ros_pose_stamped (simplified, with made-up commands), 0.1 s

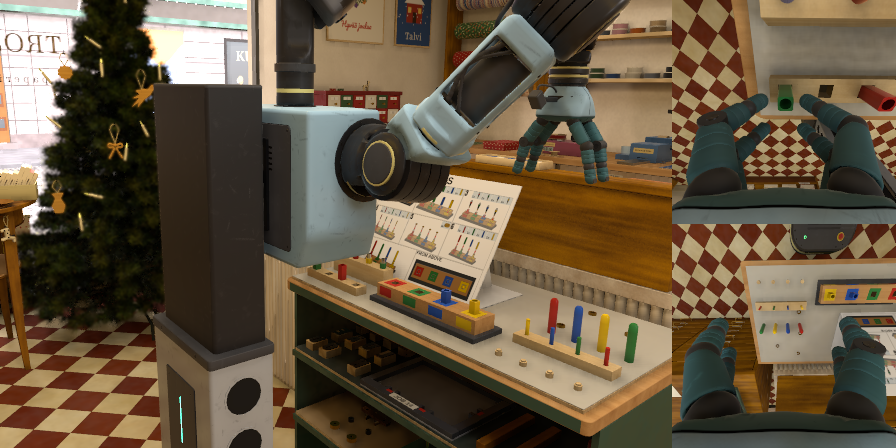R 391 -270 356, 0 0 -100, 0 100 0, 112, tips 19 -66 131, 19 66 131, -19 66 131, -19 -66 131. L 342 362 66, 0 0 -100, 0 -100 0, 31, tips 19 24 131, 19 -24 131, -19 -24 131, -19 24 131. Base. Camera -483 -801 481, 60 77 -23, 79 -61 1
right_pose: {position: {x: 0.3905, y: -0.2701, z: 0.3558}, orientation: {x: -0.001, y: -1.000, z: 0.000, w: 0.001}}
right_gripper: {position: 0.1117}
right_thumb: {thumb_x: 0.0186, thumb_y: -0.0659, thumb_z: 0.1312}
right_index: {index_x: 0.0186, index_y: 0.0657, index_z: 0.1312}
right_middle: {middle_x: -0.0186, middle_y: 0.0657, middle_z: 0.1312}
right_ring: {ring_x: -0.0186, ring_y: -0.0657, ring_z: 0.1312}
left_pose: {position: {x: 0.3419, y: 0.3621, z: 0.0663}, orientation: {x: 1.000, y: 0.002, z: -0.001, w: 0.001}}
left_gripper: {position: 0.0314}
left_thumb: {thumb_x: 0.0186, thumb_y: 0.0235, thumb_z: 0.1306}
left_index: {index_x: 0.0186, index_y: -0.0241, index_z: 0.1308}
left_middle: {middle_x: -0.0186, middle_y: -0.0237, middle_z: 0.1307}
left_ring: {ring_x: -0.0186, ring_y: 0.0237, ring_z: 0.1308}
base: {forward: 0.0000, left: 0.0000, turn_left: 0.000}

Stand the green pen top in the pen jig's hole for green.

right_pose: {position: {x: 0.3904, y: -0.2701, z: 0.3559}, orientation: {x: -0.001, y: -1.000, z: -0.001, w: 0.001}}
left_pose: {position: {x: 0.3414, y: 0.3621, z: 0.0608}, orientation: {x: 1.000, y: 0.001, z: 0.001, w: 0.000}}
left_gripper: {position: 0.0319}
left_thumb: {thumb_x: 0.0186, thumb_y: 0.0236, thumb_z: 0.1305}
left_index: {index_x: 0.0186, index_y: -0.0242, index_z: 0.1308}
left_middle: {middle_x: -0.0186, middle_y: -0.0240, middle_z: 0.1308}
left_ring: {ring_x: -0.0186, ring_y: 0.0240, ring_z: 0.1309}
base: {forward: 0.0000, left: 0.0001, turn_left: 0.000}
